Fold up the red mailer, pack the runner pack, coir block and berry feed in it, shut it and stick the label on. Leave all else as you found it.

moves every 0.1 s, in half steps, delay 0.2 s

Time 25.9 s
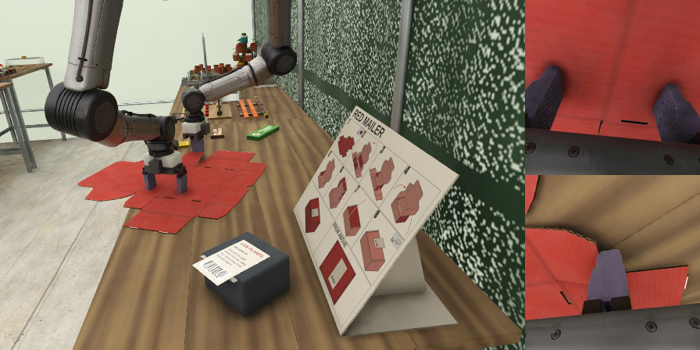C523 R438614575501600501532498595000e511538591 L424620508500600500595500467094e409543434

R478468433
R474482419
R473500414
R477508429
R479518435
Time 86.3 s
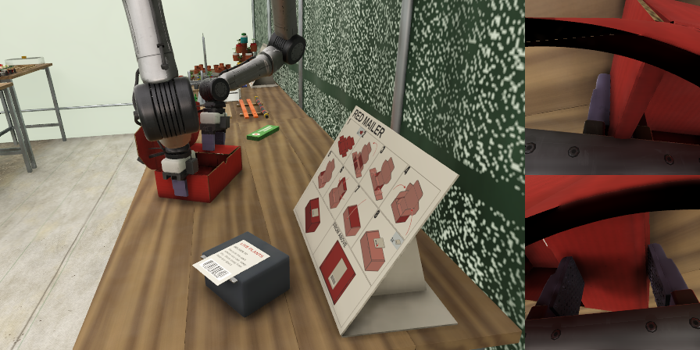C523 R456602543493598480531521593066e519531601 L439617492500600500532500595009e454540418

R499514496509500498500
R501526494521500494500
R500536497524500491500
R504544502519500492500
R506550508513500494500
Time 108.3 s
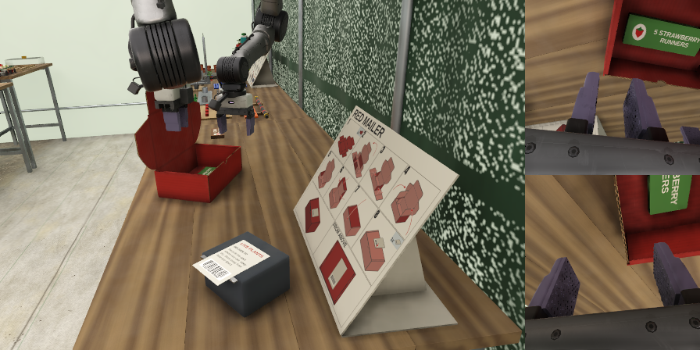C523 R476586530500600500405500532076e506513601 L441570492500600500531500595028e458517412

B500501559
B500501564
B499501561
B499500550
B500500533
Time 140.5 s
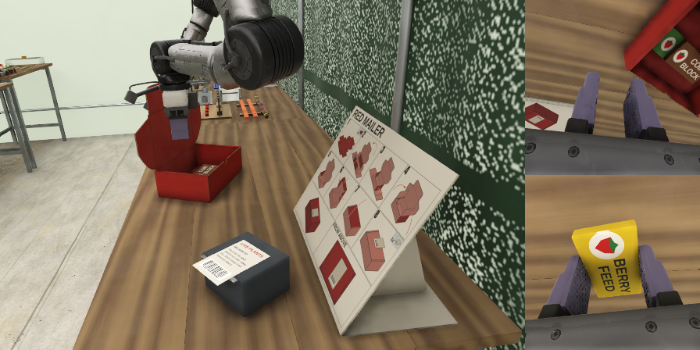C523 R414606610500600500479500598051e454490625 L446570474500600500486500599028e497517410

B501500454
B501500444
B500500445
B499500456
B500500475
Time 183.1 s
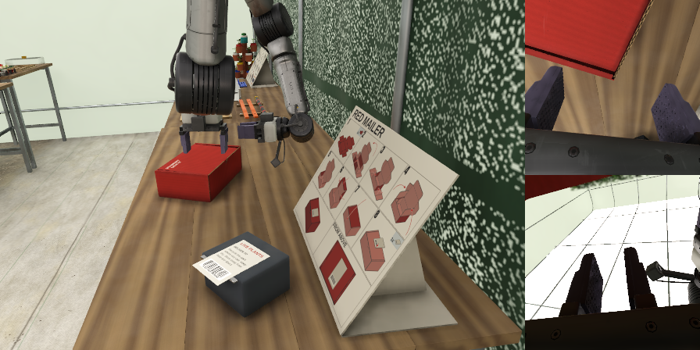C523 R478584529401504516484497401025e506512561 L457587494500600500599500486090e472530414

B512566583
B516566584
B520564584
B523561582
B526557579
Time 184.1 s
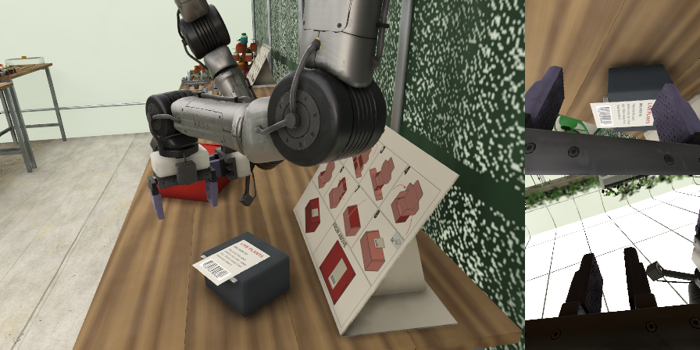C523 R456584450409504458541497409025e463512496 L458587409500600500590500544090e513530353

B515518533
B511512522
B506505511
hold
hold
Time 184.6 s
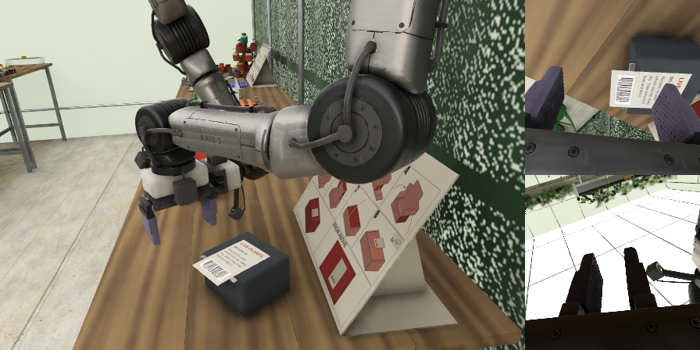C523 R452584432415504447553497415025e452512476 L460587392500600500584500555090e523530342

hold
hold
hold
hold
R448500521506514488509 L529500459
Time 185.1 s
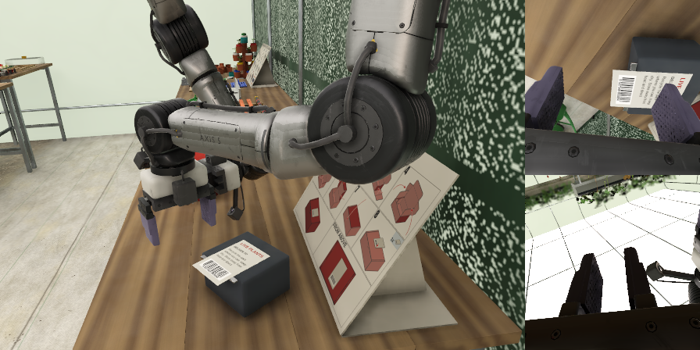C523 R452584432415504447553497415025e452512475 L459587392500600500584500555090e523530342

R396500539513528474500 L558500416
R366500550515534468500 L573500389
R372500547514534466500 L570498392
R373500552514534466500 L572500395
R374500551515534468500 L571500396
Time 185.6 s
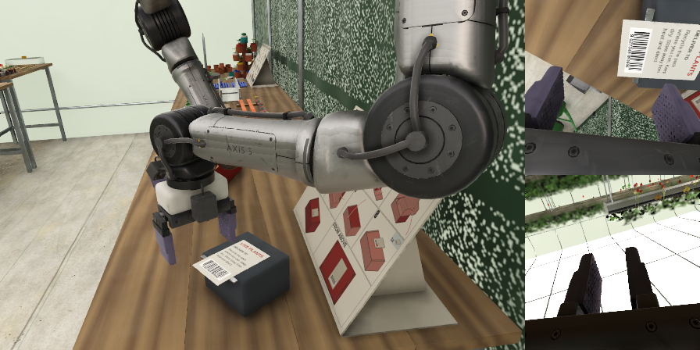C523 R432584440409523465535496407032e442506485 L471587376500600500584500555090e533528330

R373500549515534468500 L572500395
R375500548515534468500e410450522 L572498395
R376500549515534468500e406450513 L572498395
R382500547515534468500 L571498396
R414500537515534468500 L571500393
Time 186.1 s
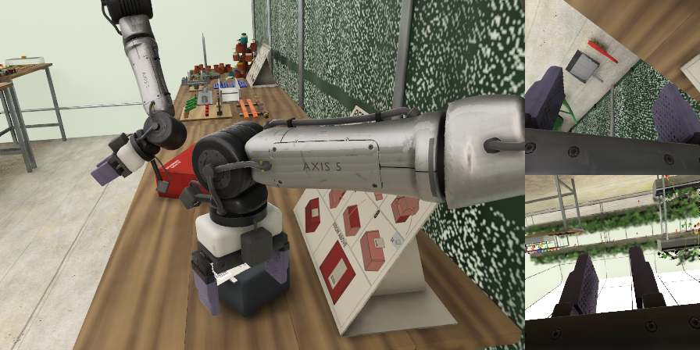C523 R399584453415552497506504400034e421493494 L489586349500600500584500555090e554519310

R460500521517534466500 L567500401
R537502492516536465500 L545500437
R598502469516536465500 L517500476
R634502460517536466500
R636500459517536466500
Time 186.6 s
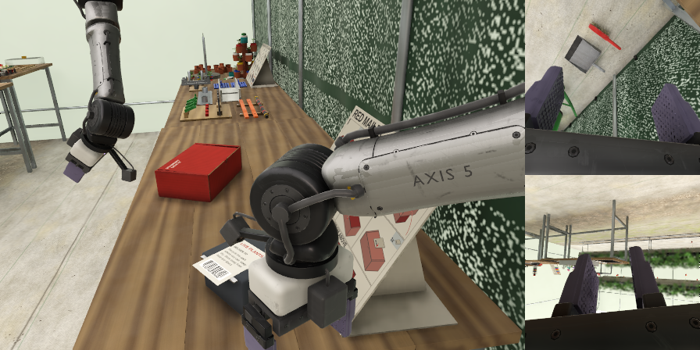C523 R390584457438573528479519404034e406486494 L504586327500600500584500555090e570504297

R633500456517536466500
R632500454517534466500
R629504447516534465500
R617506438516534465500
R588516415515536468500
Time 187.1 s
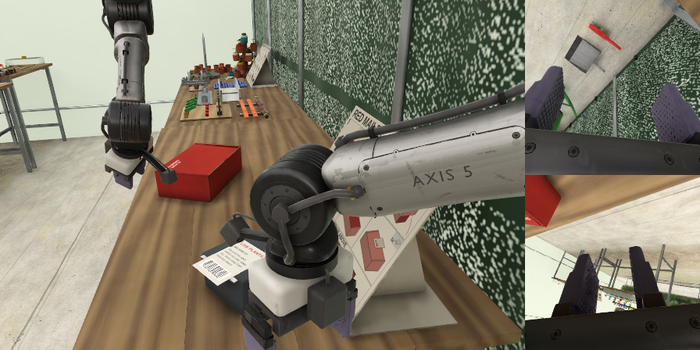C523 R424584446474580554460542419034e423500489 L504586327500600500584500555090e570504297

R566528392515536468500
R553534377515534468500
R550532376515534468500e550568369
R552532378515534468500e536556368
R552532378514534466500e509546366
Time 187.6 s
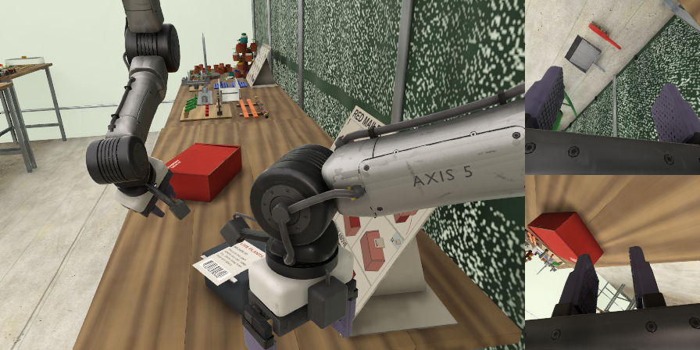C523 R445590421516573566454565440034e439519467 L504586327500600500584500555090e570504297

R548530376514534466500e499536363
R548528376515534468500
R552530375515534468500
R548528383514532469500
R530516425508522481500
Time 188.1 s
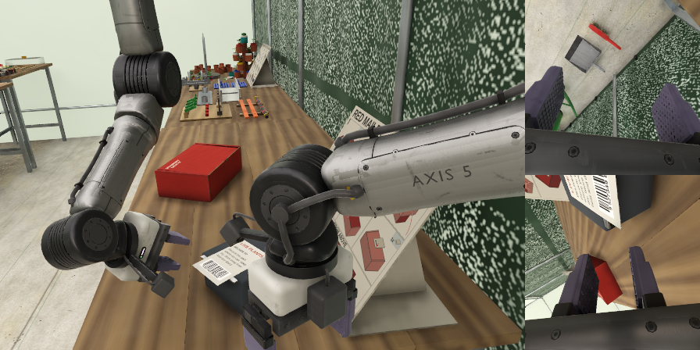C523 R458597389556553564462585464034e444530432 L504586327500600500584500555090e570504297

R510506474
L501500504
hold
R500500500500500500500
R500500500
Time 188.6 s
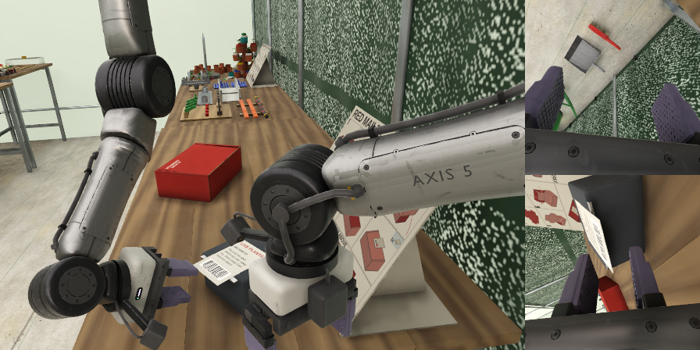C523 R463600376569542559468591473034e444530411 L504586327500600500584500555090e570504297

R506502508
R516504520
R525506529
R528504529
R525502521
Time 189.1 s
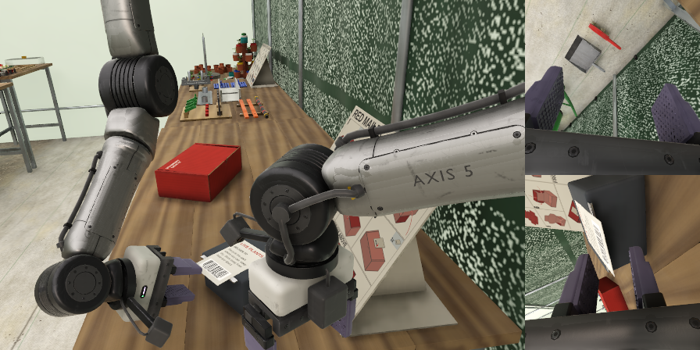C523 R465601378569542559468591473034e445530413 L504586327500600500584500555090e570504297

R523500520
R520500515
hold
hold
hold
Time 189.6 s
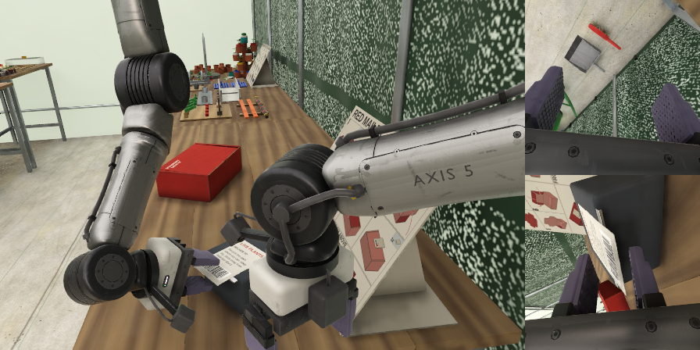C523 R471601384569542559468591473034e449530418 L504586327500600500584500555090e570504297

hold
R500500500500500500466
hold
hold
hold
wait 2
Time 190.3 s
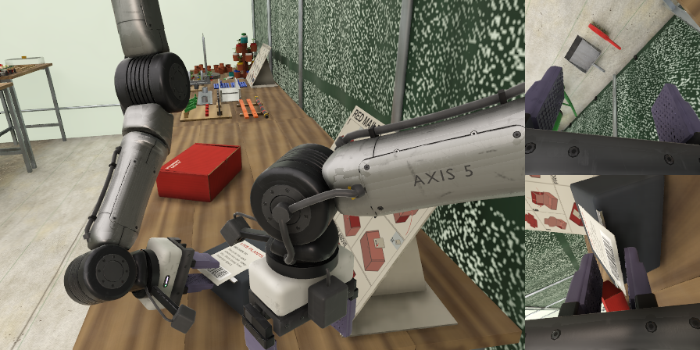C523 R471601383569542559468591473021e449530418 L504586327500600500584500555090e570504297

hold
hold
hold
R500502500
R500500500
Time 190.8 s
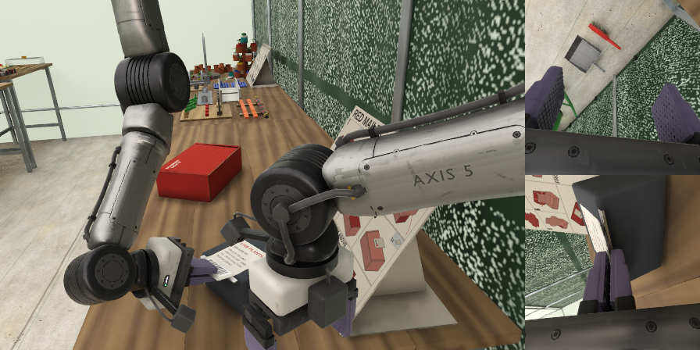C523 R471601383569541559469591473003e449530418 L504586327500600500584500555090e570504297

R500498500
R498498501
hold
R497500500
hold
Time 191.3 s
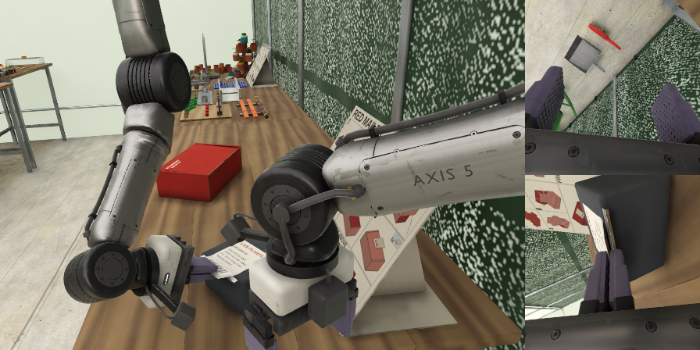C523 R471600384570541559469591473001e450530419 L504586327500600500584500555090e570504297

hold
hold
R496490498
R495478497
R488464491e498500520
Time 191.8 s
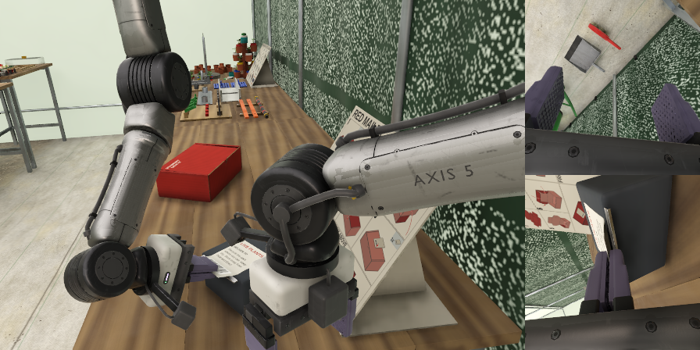C523 R471600384570541559469591473001e450530419 L504586327500600500584500555090e570504297

R480458485e466504522
R477450480e432504520
R471440477e414502517
R470426475e409498513
R474422480e415496511
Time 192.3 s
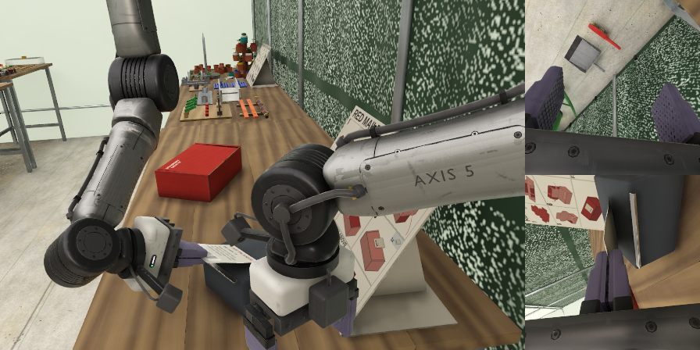C523 R467589380569543559467590472000e444530424 L504586327500600500584500555090e570504296

R484446490e444494506
hold
R502498499
hold
hold
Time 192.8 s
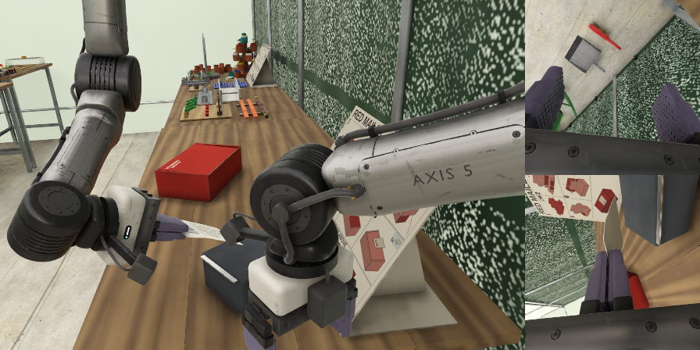C523 R463577377569543559467590472000e428529427 L504586327500600500584500555090e570504297

hold
B499500498
B498498493
B496496486
B493493478
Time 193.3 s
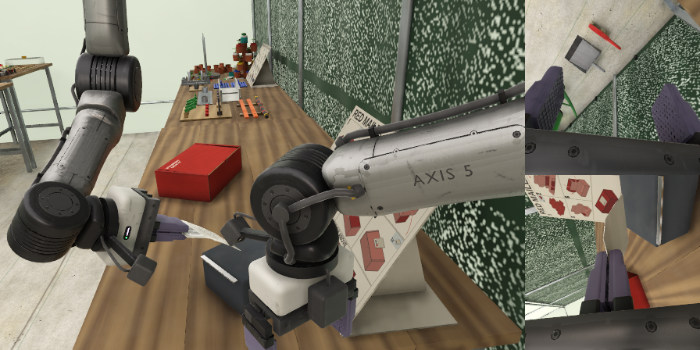C523 R463577377569542558468591473000e428529427 L504586327500600500584500554090e570504297

B491491470
B489488463
B487486456
B485483449
B484479442
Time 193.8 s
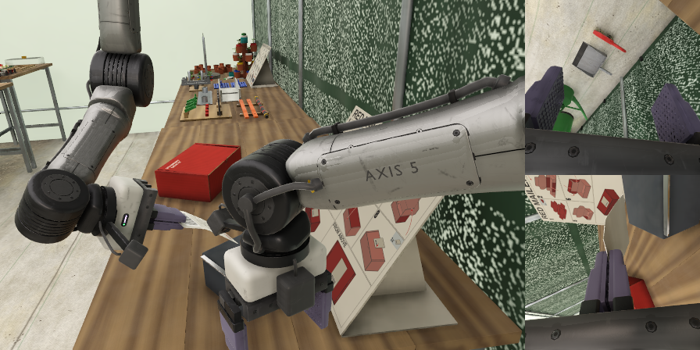C523 R461577386575542551465591476000e430529437 L496586332500600500589500546090e561504295

B483476436
B481473431
B481469427
B482465423
B483462419
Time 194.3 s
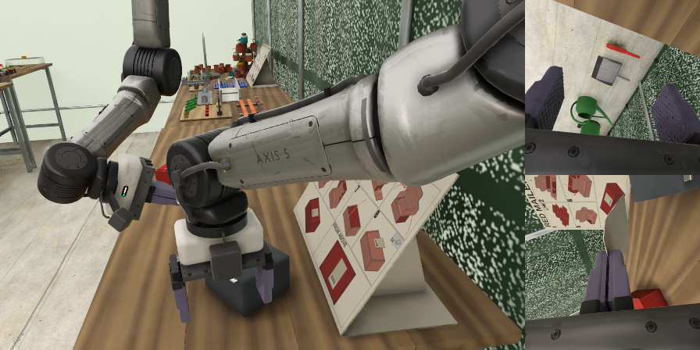C523 R457577408584542533461591484000e438529463 L480586348500600500597500525090e536504297

B484460416
B485457414
B488455413
B491454412
B493453411
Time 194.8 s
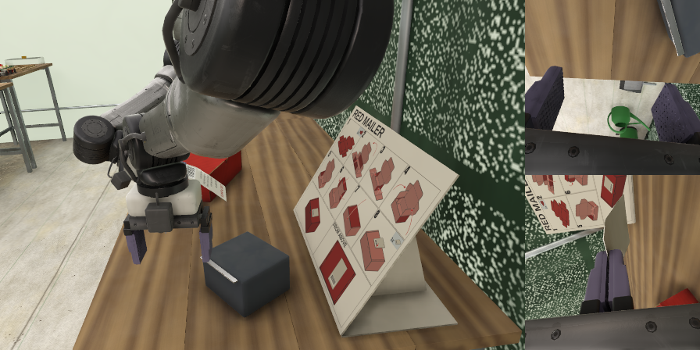C523 R454577440590542507458591497000e453529497 L458586376500600500600500496090e498504310

B496453411
B500454413
B503456416
B505458419
B507461421
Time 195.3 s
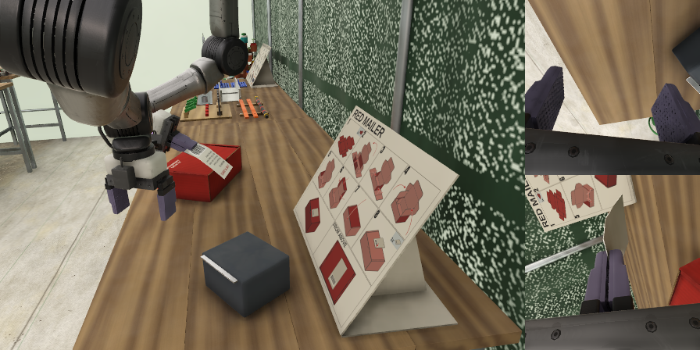C523 R454577474588542479459591510000e471529529 L437586412500600500594500465090e456504337

B509464425
B510468430
B510471435
B510475440
B510479447
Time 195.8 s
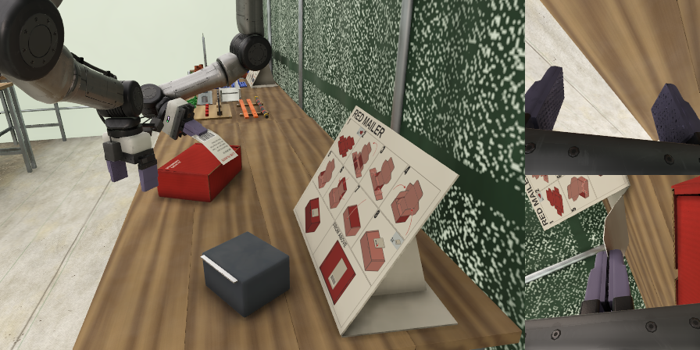C523 R456577501579542456463591521000e489529550 L424586445500600500581500441090e421504369

B510482454
B509485461
B507488467
B505491475
B504494483
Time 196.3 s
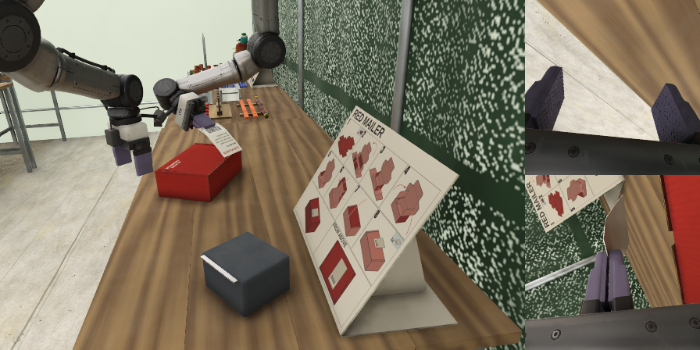C523 R459577516570542443467591527000e501529559 L418586467500600500569500428090e401504394

B503497491
hold
hold
hold
hold
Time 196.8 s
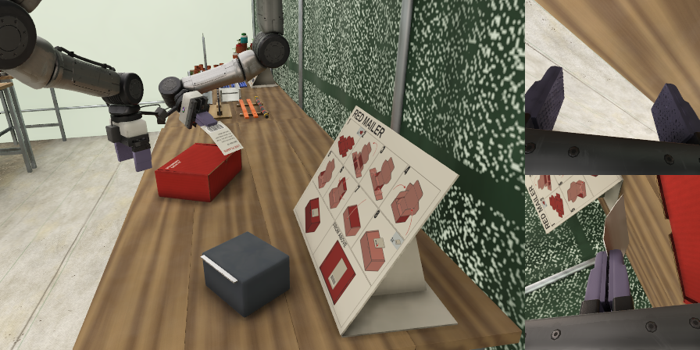C523 R460577520568542440468591528000e504529561 L416586472500600500566500425090e395504402

hold
R506490518513478520500e495490555 L500500500500500500460
R513478539525454539500e484478609 L500500500500500500460
R516472553527442547500e466464634 L500500503500500500460
R517474550521438547500e451456628
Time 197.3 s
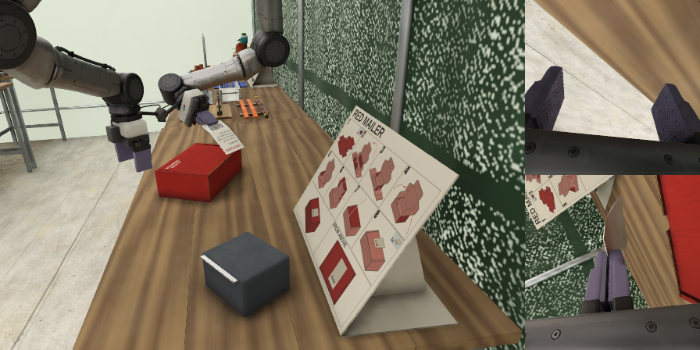C523 R461576521569552450457586530000e504529565 L416586472500600500566500425090e396504402

R517476545515436544500e438446618
R517476545509434544500e440448598 L500500500500500500460
R515478544504430540500e462456571 L500500500500500500460
R514480540498428537500e481466550 L500500500500500500460
R510484533493428533500 L500500497500500500460
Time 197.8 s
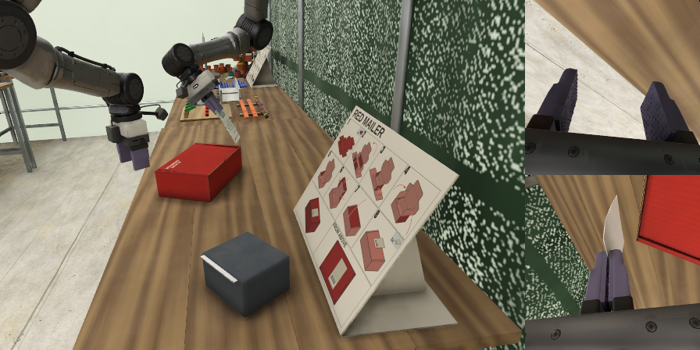C523 R465569534555583497417555504000e492517595 L416586472500600500566500425061e396504402

R506486531492426529500 L502500506500498500460
R505488526490424523500 L510504535501486502461
R505490522490422516500 L519508566502472503500
R505494519490422510500 L527510586502464503500
R500498513495420507500 L528508585502462503500
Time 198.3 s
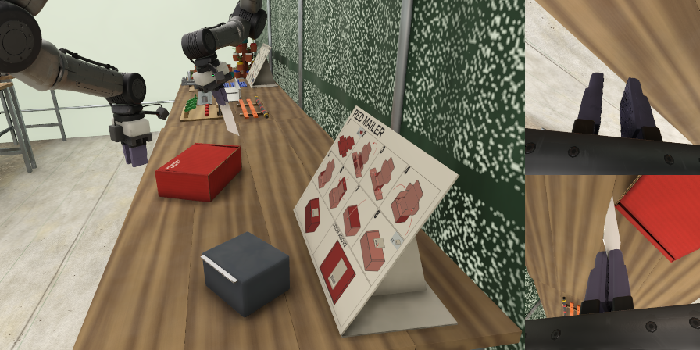C523 R467565542526595518423531445000e488509607 L418587476499600500571501429016e396505403

R497502505498420501500 L526508584504462505500
R494506499503420498500 L526508584504464505500
R493508495510420497500 L527508586504464505500
R491512489517422499500e446508466 L525508580502466503500
R489514483521424501500 L516506549501478502500
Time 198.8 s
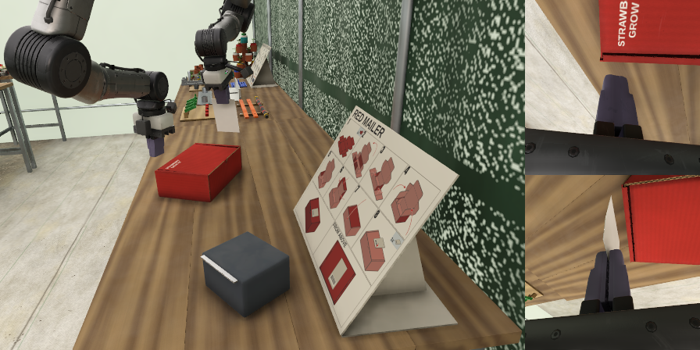C523 R466566544507596528478529407000e478504610 L425589498495600502590505456000e407519419

R488518479527424505500
R483520475530426509500 L499500498
R482522471532428515500e442520423
R481524469533430522500e478530430
R482526464532432528500e515542442
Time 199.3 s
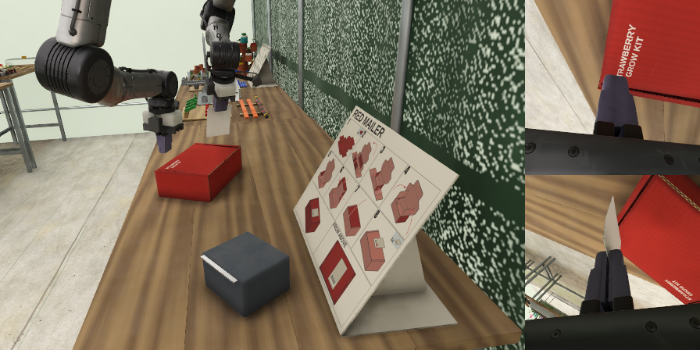C523 R463570539478587545538550422000e462507598 L427590507494600502595507469000e413523429

R482528461532436534500e538544452
R482528461531440539500e546542459
R479528460527442545500e551536465
R482528461525446544500e552532472
R490518475516464530500e535520483
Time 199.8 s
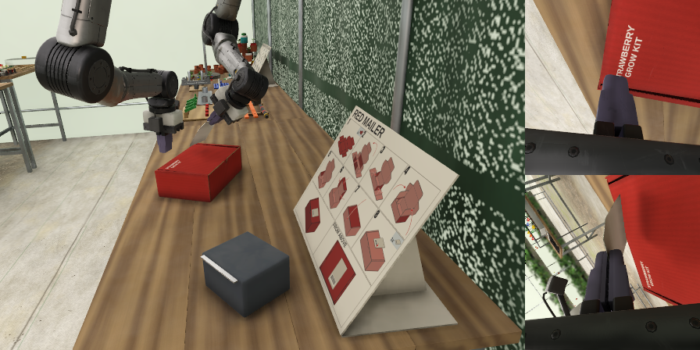C523 R458576530435563542552578464000e464516583 L427590507494600502595506468000e413523429

hold
R497500500
hold
R500504500
R499520498e519508498
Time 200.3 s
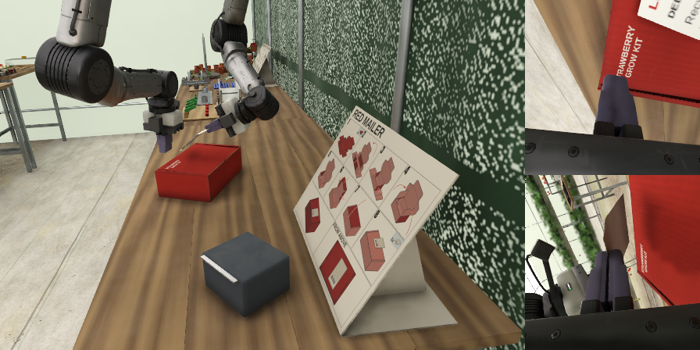C523 R456580525414542529540591487000e471520579 L427590507494600502595507468000e413523429

R499534496e536514494
R503538495e539514492
R508532497e534512491
R509526495e535512493
R515526496e541512493 L500500500
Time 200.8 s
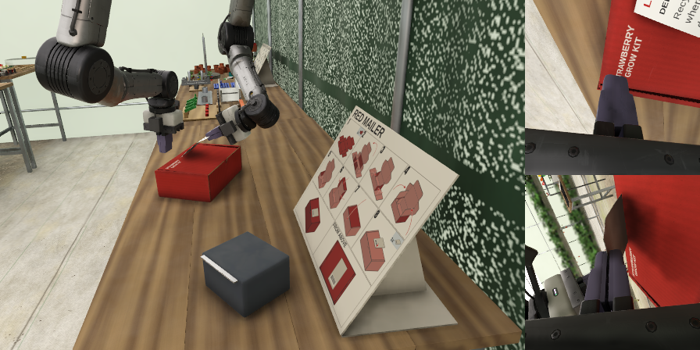C523 R456586524414542529540591487000e477522578 L427590507494600502595506468000e413523429

R515526496e544512491
R512528496e543510489 L501502504
R511528494e536510487 L509510531
R510528497e529508485 L521516562
R508526501e524506486 L529520579
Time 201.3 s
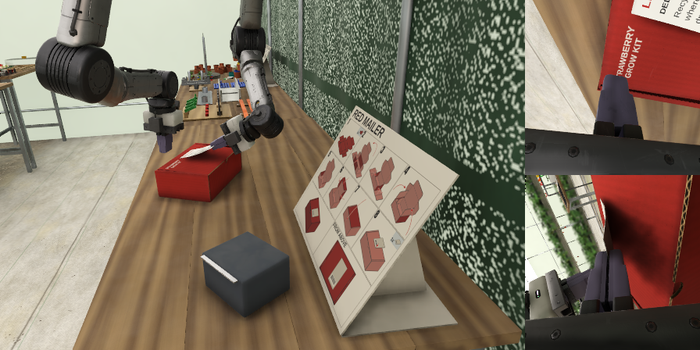C523 R459593523414542529540591487000e487525575 L427590508494600502595507468000e413523429

R506524501e520506487 L527522580
R504516499 L524522575
L523522568
L516526546
L508528519
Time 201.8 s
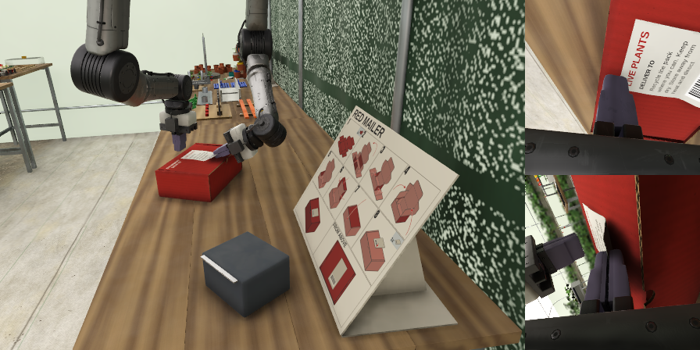C523 R460598523414542529540591487000e492527572 L433595525494600502595506468000e419527447

L501524502
L500516500
hold
hold
R500500500500500500510
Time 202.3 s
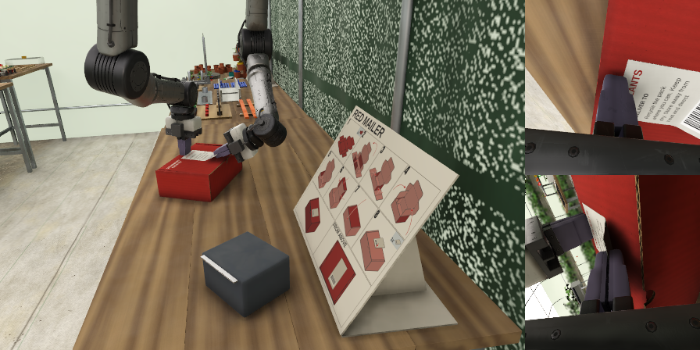C523 R461598523414542529540591487000e492527572 L435601531494600502595506468000e422528455

hold
hold
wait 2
L500504500501500502500
hold
R502498499
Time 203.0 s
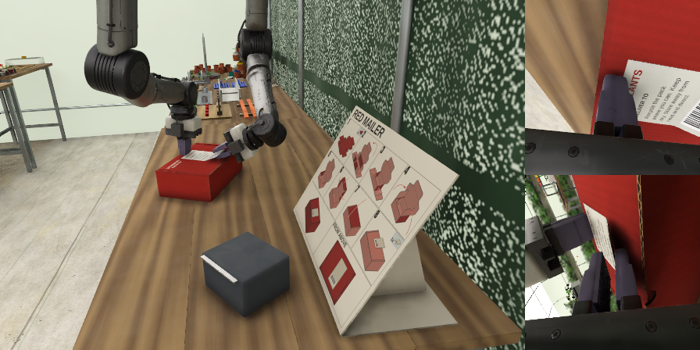C523 R460598523414542529540591487010e492527572 L435601531494600502595506468000e422528455

R505496496e517500505
R524492491e542502502
R547492486e566502496
R564504481501500504500e577504475
R565524479502500509500e567508452
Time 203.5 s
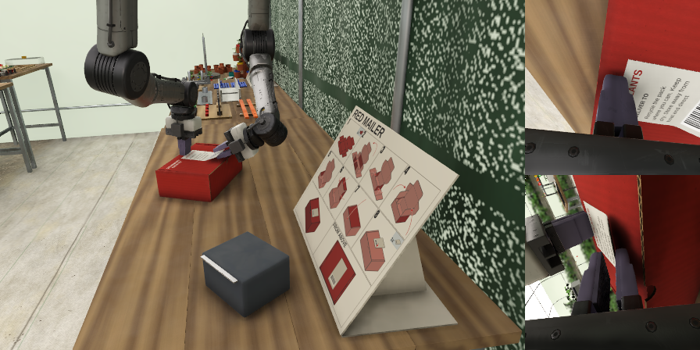C523 R462597522414542529540591487010e496527572 L435601531493600502595507468000e423528455

R543542487505500516500
R512552496507500525500
R488546504509500524500
R479526506
R480510510
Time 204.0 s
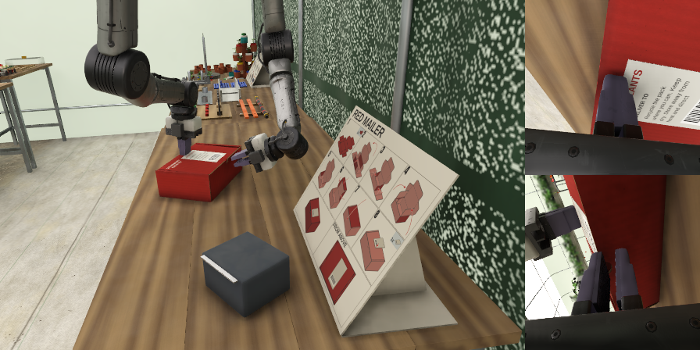C523 R474604518410531530530595490010e509529559 L435601531493600502595507468000e423528455

R489504509
hold
hold
hold
R500500500 L515506493
